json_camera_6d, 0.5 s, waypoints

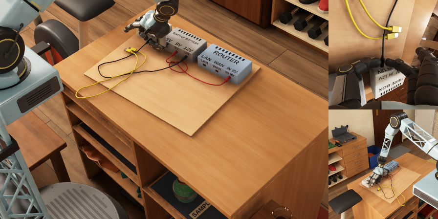R -67 -284 2128, -29 41 87, -71 -70 9, 9, tips 0 -18 159, 30 95 176, 0 14 162, -30 94 176. Camera 1380, -8 -68 -72
{"arm": {"position": [-0.067, -0.284, 2.128], "rotation": [-0.639, 0.592, -0.491, -0.712, -0.697, 0.087], "gripper": 0.009, "thumb": [0.000, -0.018, 0.159], "index": [0.030, 0.095, 0.176], "middle": [0.000, 0.014, 0.162], "ring": [-0.030, 0.094, 0.176]}}

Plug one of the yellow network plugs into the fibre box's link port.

{"arm": {"position": [-0.084, -0.281, 2.091], "rotation": [-0.305, 0.712, -0.633, -0.918, -0.397, -0.005], "gripper": 0.024, "thumb": [0.000, -0.024, 0.158], "index": [0.030, 0.122, 0.159], "middle": [0.000, 0.023, 0.161], "ring": [-0.030, 0.124, 0.158]}}
